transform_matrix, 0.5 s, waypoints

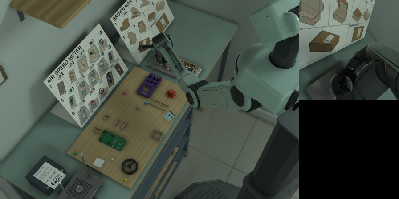R 757 -190 829, -2 -3 -100, 69 -73 1, 58, tips 21 16 149, 30 93 150, 8 93 149, -13 52 67. Base. Camera -284 667 2288, 47 -35 -81, -61 -79 -1
matrix: 0.725 0.688 -0.019 0.757 0.688 -0.725 -0.032 -0.190 -0.036 0.011 -0.999 0.829; gripper: 0.058; thumb: 0.021 0.016 0.149; index: 0.030 0.093 0.150; middle: 0.008 0.093 0.149; ring: -0.013 0.052 0.067
base: 0.000 0.000 0.000

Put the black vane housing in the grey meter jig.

matrix: 0.726 0.688 -0.018 0.757 0.687 -0.726 -0.032 -0.191 -0.035 0.011 -0.999 0.824; gripper: 0.043; thumb: 0.020 0.030 0.147; index: 0.029 0.087 0.149; middle: 0.008 0.087 0.149
base: 0.000 0.000 0.001
